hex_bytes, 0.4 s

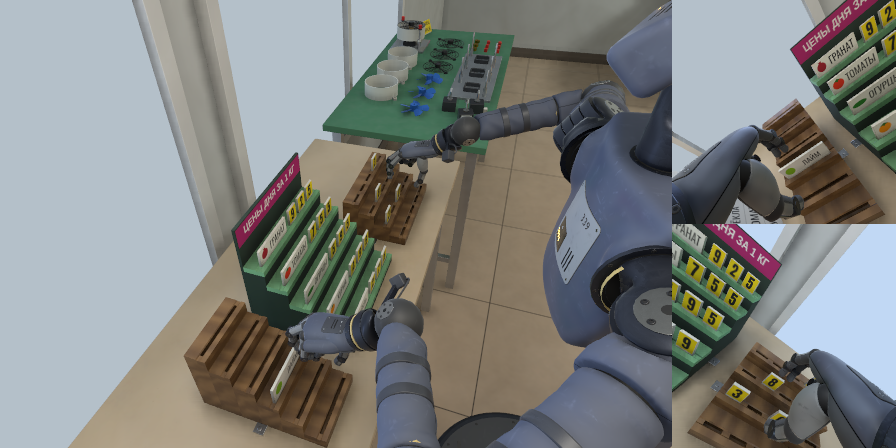R 162 748 1078, -23 97 7, -91 -24 35, 62, tips 15 8 125, 24 85 125, 7 85 125, -10 40 66, -22 39 59. L -62 724 497, -22 97 9, 91 24 -34, 63, tips 15 -8 124, 23 -85 125, 7 -86 125, -10 -40 66, -21 -39 59. Base. Camera 1729, -3 64 76, 100 4 0

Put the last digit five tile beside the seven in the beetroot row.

51486970C8008008005AF800800800800800800800800800800800800800800800800800800800800800589800800800800800800800800800800800800800800800800800800
